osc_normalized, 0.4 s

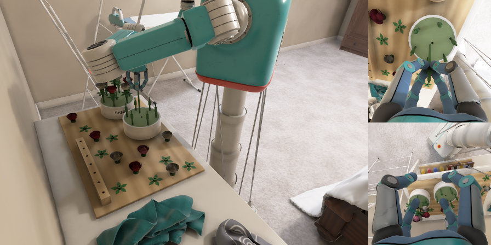R 272 -118 372, 0 -1 -100, 0 100 -1, 60, tips 0 -37 123, 36 0 123, 0 36 123, -36 0 123. L 375 146 235, -1 2 -100, 41 -91 -3, 6, tips 0 10 123, 10 0 123, 0 -10 123, -10 0 123. Base. Camera -129 948 723, 28 -77 -58, -93 -37 4

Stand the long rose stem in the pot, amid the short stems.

[0.000, 0.000, 0.000, 0.000, 0.000, 0.000, 0.05, 0.000, 0.000, 0.000, 0.000, 0.000, 0.000, 0.000, 0.000, 0.000, 0.000, 0.000, 0.000, -0.019, -0.036, -0.023, 0.000, 0.000, 0.000, 1.00, 0.000, 0.000, 0.000, 0.000, 0.000, 0.000, 0.000, 0.000, 0.000, 0.000, 0.000, 0.000, 0.000, 0.000, 0.000]
